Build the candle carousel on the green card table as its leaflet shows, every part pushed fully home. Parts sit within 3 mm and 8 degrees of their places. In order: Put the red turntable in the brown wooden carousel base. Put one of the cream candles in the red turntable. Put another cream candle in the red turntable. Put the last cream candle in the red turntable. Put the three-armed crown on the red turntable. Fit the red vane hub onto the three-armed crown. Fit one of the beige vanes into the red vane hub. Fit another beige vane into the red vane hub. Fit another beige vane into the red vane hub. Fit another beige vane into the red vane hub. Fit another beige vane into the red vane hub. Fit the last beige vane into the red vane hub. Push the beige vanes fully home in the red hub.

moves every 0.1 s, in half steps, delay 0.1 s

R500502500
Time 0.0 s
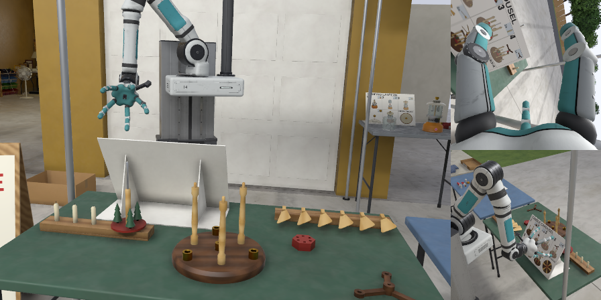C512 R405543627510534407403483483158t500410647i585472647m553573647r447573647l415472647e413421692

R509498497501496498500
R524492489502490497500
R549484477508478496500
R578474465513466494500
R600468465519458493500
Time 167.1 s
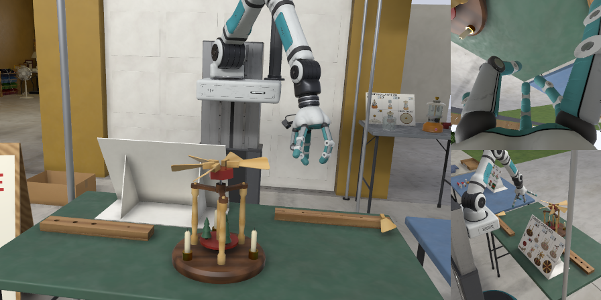C512 R567566532513595471594480474034t500475647i612464630m514520646r486520647l387463629e529432614

R601550554501492496500
R601552554501490496500
R601552554502490494500
R599552553503492495500
R599554553503492495500
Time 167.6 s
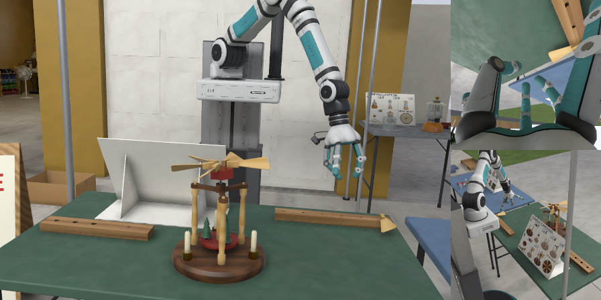C512 R598581548519595475595476482034t500475647i612464630m514520646r486520647l387463629e549444615

R597556549511492502500
R592556546521494511500
R582554539528494519500
R566550531528496519500
R555546526524496518500
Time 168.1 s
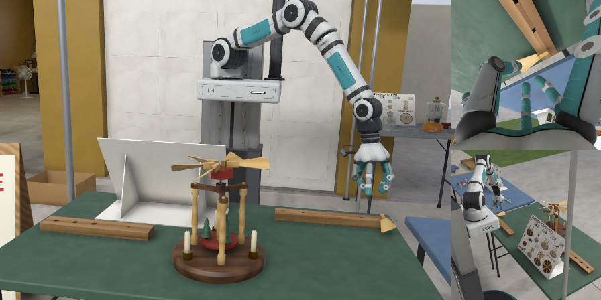C512 R621595559512599489598486484034t500475647i612464630m514520646r486520647l387463629e562461616

R542544523517498514500
R530544517512500508500
R516530508505500503500
R505514503
hold
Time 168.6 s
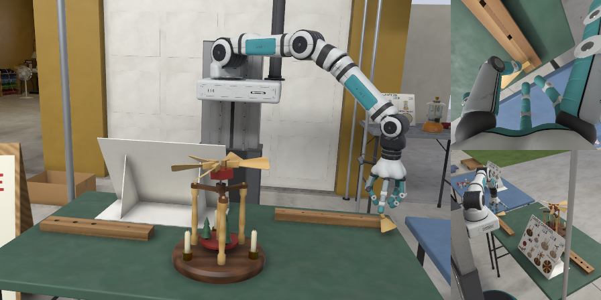C512 R631606565501600505599500485034t500475647i612464630m514520646r486520647l387463629e569484616

hold
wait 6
R497500501
hold
hold
R496510499
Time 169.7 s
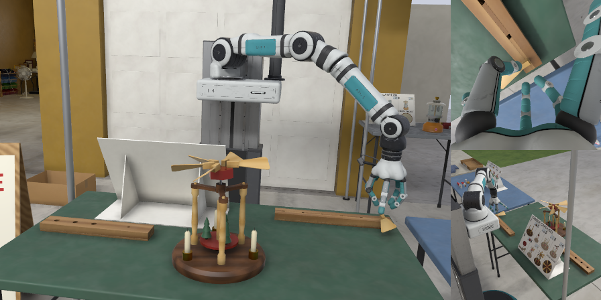C512 R631607565501600504599500485034t500475647i612464630m514520646r486520647l387463629e569484616

R494524498
R494536498
R496542499
R496538502501498498500
R498528503
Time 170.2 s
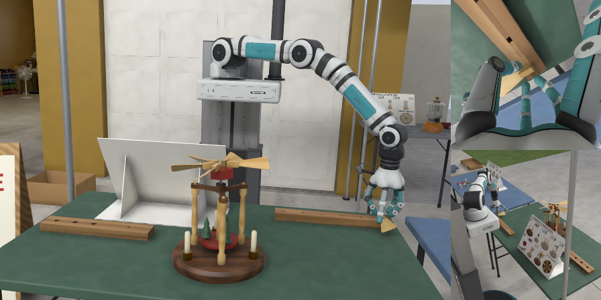C512 R630615564501600505599500485034t500475647i612464630m514520646r486520647l387463629e568491615

R499514502500500500500
hold
hold
R499500502t500502500m500499500r501498500
Rt500505500m498496500r503496500
Rt500505500r503496500
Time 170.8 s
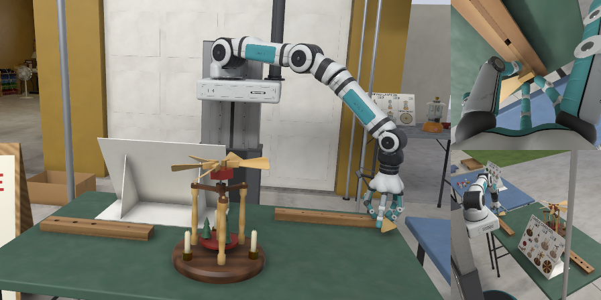C512 R631618564501600505599500486031t500477647i612464630m514519646r487519647l387463629e568495615

Rt500505500m497496500r503496500
Rt500505500m497496500r503496500
Rt500505500m497496500r503495500
Rt500505500m497496500r503495500
Rt500505500m497496500r501499499
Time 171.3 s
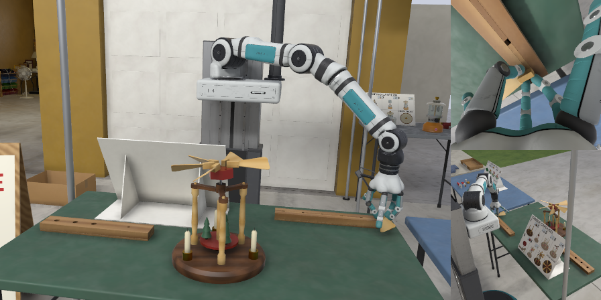C512 R631618564501600505599500486016t500485647i612464630m510514647r490513648l387463629e568495615

Rt500505500m497496500
Rt500502500m499499500r501498499
Rt500506496i499500501m497495496r504493496l502501502
Rt500511492i494502505m494491493r507488493l505502505
Rt500515490m492488491r509486492l506502505
Rt500514491i494502505r507488493l506502505
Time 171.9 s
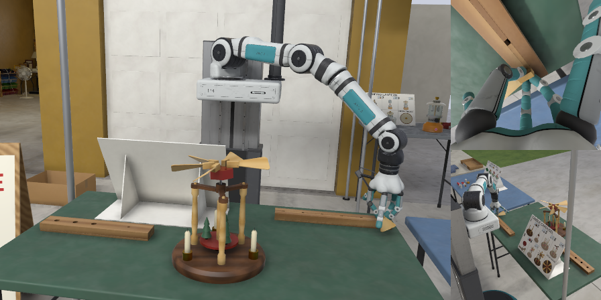C512 R631618565501600505599500486010t500488646i609465632m507512646r493512646l390464632e568495616

Ri494502505m494489493l506502505
Ri494502505l506502505
Ri494502504l506502505
R497496501i494502504m495489493
R497484501i494502504r506488493
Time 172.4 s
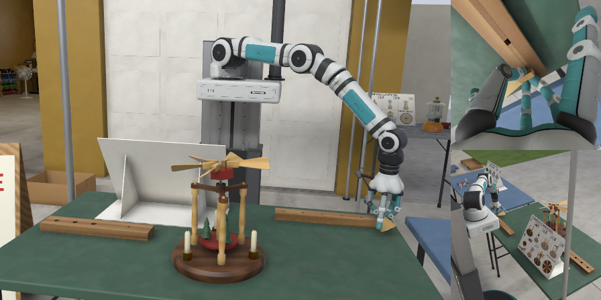C512 R631618564501600505599500486009t500489646i601467639m507512646r493511646l398467639e568495615

R497470501i494502504
R493450500
R484430495500498500500
R463414483500496500500
R440410471500492500500
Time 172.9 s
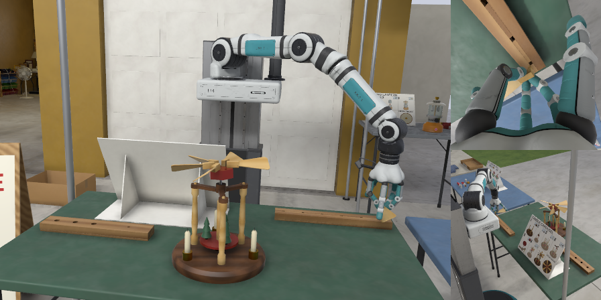C512 R628605563501600505599499487009t500488646i594470644m507511645r493511646l400468640e566478615

R424412462500488500500
R415420459500484500500i500500499m496489494r505488494
R410428455499482502500
R406436453499482502500i499500500
R404440454499482502500i496501502r504488493
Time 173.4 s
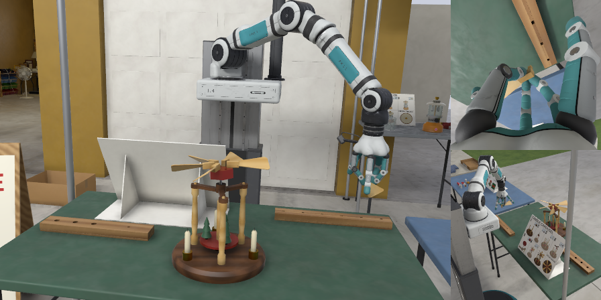C512 R609584553501600504600499498009t500488646i593470644m507511646r493511647l400468640e556459612

R402442453500482500500
R402444453500482500500
R400446451499484502500
R400450451497484501500
R400452449497482501500
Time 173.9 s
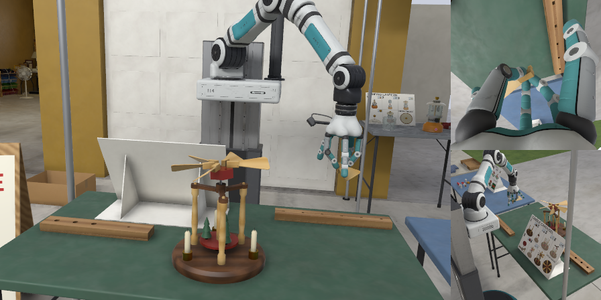C512 R582568540501600503599499515009t500488646i589471645m507511646r493510646l400468640e540445608

R399452450499482502500
R399452450499482502500m497489494
R397456449500482500500
R397458449498484499500
R397458449497484501500
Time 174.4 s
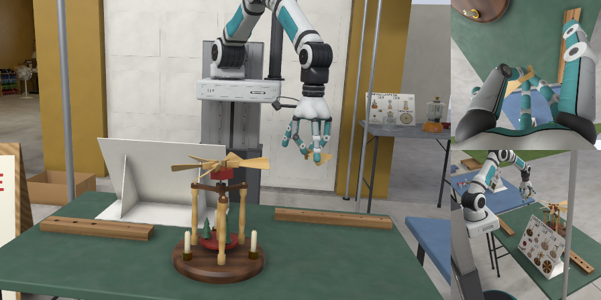C512 R552554524501600502594498533009t500488646i589471645m507511646r493510646l400468640e523439605

R394460450499482502500
R393466449499482502500
R394472447497482501500
R394478447497484501500
R394486447499486502500
